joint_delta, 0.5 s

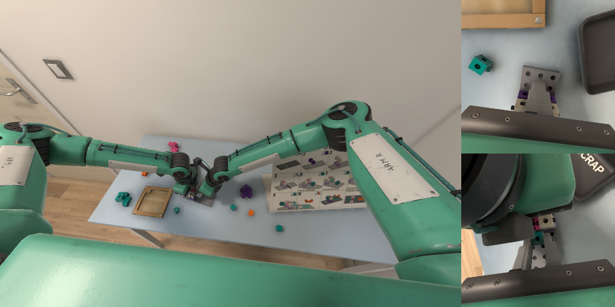R joints 85 1 -124 93 81 -26 22, 445 174 827, -5 50 -87, 96 -21 -18, 19. L joints 77 48 -115 114 65 -63 -27, 454 226 802, 1 0 -100, 98 -21 1, 0. Torso joints 699. Base. Head 6 50. Camera 132 10 1485, 64 7 -77, 11 -99 0

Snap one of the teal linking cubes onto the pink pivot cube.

R490480512469524495477481 L499497499501497500503501 B500500500
